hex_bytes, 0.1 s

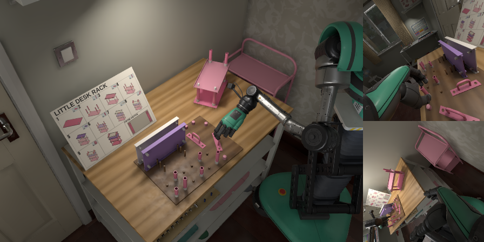R 773 897 1157, -86 13 -50, -26 72 64, 96, tips 15 -12 123, 21 106 124, 4 106 125, -13 107 122, -28 104 102. L 157 1015 852, -29 95 -8, 64 25 73, 29, tips 15 -25 125, 24 -68 126, 6 -69 125, -10 -40 66, -22 -39 60. Base. Camera 1152, -1 74 68, 100 1 0

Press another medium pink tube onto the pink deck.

8008008008008008000008008008008008008008008008008008008008008008007B47738277AE780752B3B800800800800800800800800800800800800800800800800800800
